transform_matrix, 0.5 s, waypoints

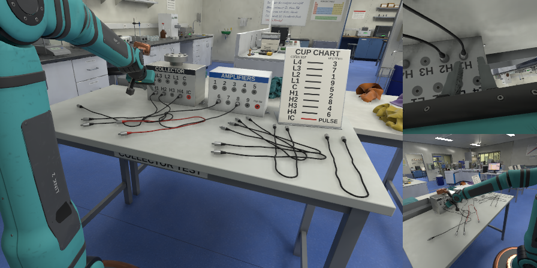R 763 155 83, 76 12 -64, -17 99 -1, 27. Camera -182 -386 364, 86 26 -43, 30 -95 3
matrix: -0.626 -0.167 0.762 0.763 -0.115 0.986 0.122 0.155 -0.772 -0.011 -0.636 0.083; gripper: 0.027

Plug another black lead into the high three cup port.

matrix: -0.531 -0.658 0.534 0.688 -0.469 0.753 0.462 0.180 -0.706 -0.005 -0.708 0.097
